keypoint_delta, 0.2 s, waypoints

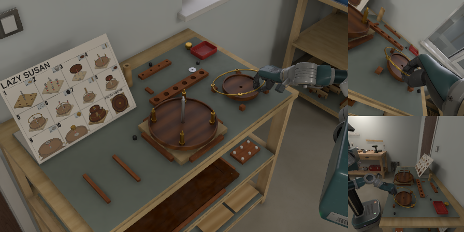R 323 982 1140, -20 96 22, -65 -29 70, 0, tips 15 43 123, 23 53 125, 6 52 124, -10 41 57, -21 41 52. Base. Camera 1066, 0 70 71, 100 0 0

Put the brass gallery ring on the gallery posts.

R487466515507501493506503493t501505498i499497499m500497499r499501499l500500499 B500500500
